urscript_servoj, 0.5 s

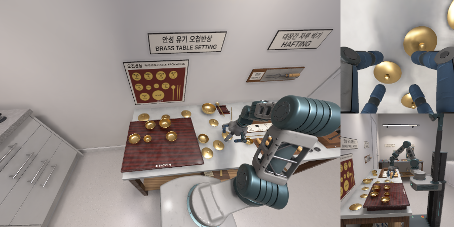R joints 81 -57 18 122 -2 34 -57, 412 -302 100, 10 -1 -99, 82 56 8, 69, tips 0 -44 158, 45 0 157, 0 44 157, -44 0 157. Torso joints 589. Base. Camera 20 155 782, 69 -6 -72, -9 -100 0
servoj([1.4160, -0.9870, 0.3225, 2.1278, -0.0361, 0.5889, -1.0022])
rq_move(145)
set_thumb([0.000, -0.044, 0.158])
set_index([0.045, 0.000, 0.157])
set_middle([0.000, 0.044, 0.157])
set_ring([-0.044, 0.000, 0.157])
set_torso([0.589])
set_base([0.000, 0.000, 0.0000])

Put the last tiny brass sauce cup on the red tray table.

servoj([1.5177, -0.8097, 0.5632, 1.8213, -0.0708, 0.6402, -1.2203])
rq_move(144)
set_thumb([0.000, -0.045, 0.158])
set_base([0.000, 0.000, -0.0001])
